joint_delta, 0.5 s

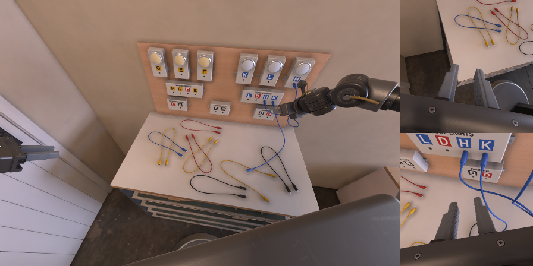R joints 96 77 -109 110 -42 -23 112, 562 -498 272, 65 -1 -76, 2 -100 3, 25. L joints 40 77 -25 118 -67 7 79, 487 390 338, 44 -50 -74, -75 -67 0, 25. Torso joints 875. Base. Head -13 50. Camera 124 -18 747, 63 -14 -77, -22 -98 0

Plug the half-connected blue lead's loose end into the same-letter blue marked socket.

R418584475621607631081500 L500500500502500499502500 B500500500
